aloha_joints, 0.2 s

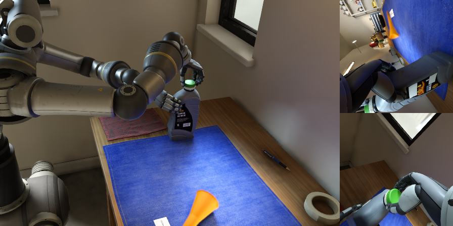R joints 114 30 -76 83 65 -74 38, 772 -77 251, 0 -1 -100, 97 26 0, 36, tips 14 14 105, 18 61 105, 3 63 105, -10 58 102, -23 60 92. L joints 79 24 -66 103 25 -40 -38, 721 -73 153, 90 -8 -42, 9 100 0, 51, tips 12 -12 104, 17 -76 105, 3 -76 105, -11 -76 102, -24 -74 91. Torso joints 163. Camera 317 -1032 787, 31 78 -54, 94 -34 5
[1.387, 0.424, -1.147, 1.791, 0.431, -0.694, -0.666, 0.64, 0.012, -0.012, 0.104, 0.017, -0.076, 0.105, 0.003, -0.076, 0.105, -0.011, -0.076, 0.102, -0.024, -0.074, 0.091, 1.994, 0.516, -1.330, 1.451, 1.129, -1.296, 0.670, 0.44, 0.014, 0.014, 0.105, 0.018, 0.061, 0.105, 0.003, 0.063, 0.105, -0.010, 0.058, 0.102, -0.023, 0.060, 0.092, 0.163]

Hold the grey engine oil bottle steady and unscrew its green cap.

[1.384, 0.426, -1.147, 1.792, 0.432, -0.694, -0.664, 0.44, 0.016, -0.031, 0.101, 0.018, -0.068, 0.106, 0.004, -0.070, 0.105, -0.010, -0.073, 0.102, -0.024, -0.072, 0.092, 1.949, 0.525, -1.242, 1.332, 1.398, -1.204, 0.073, 0.26, 0.013, 0.032, 0.102, 0.018, 0.055, 0.104, 0.003, 0.059, 0.104, -0.010, 0.058, 0.102, -0.023, 0.060, 0.092, 0.163]
